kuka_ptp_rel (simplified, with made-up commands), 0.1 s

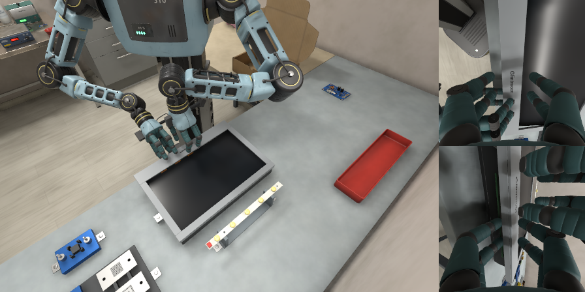R joints 29 38 -84 118 -23 -36 65, 384 60 57, 61 67 -42, 28 31 91, 23, tips 19 -22 131, 19 18 130, -19 18 130, -19 -21 131. L joints 46 40 -67 127 57 -104 -56, 344 115 92, 3 3 -100, 67 74 5, 54, tips 19 35 131, 19 -35 131, -19 -35 131, -19 35 131. Torso joints 739. Base. Camera 814 309 645, -63 -12 -76, -14 99 -3

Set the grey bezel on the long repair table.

R: SET_thumb({thumb_x 0.0, thumb_y 1.0, thumb_z -0.3})
L: PTP_REL {A1 -0.46, A2 0.24, A3 -0.04, A4 -0.44, A5 -0.06, A6 0.89, A7 -0.50}
L: GRIP(54.3)
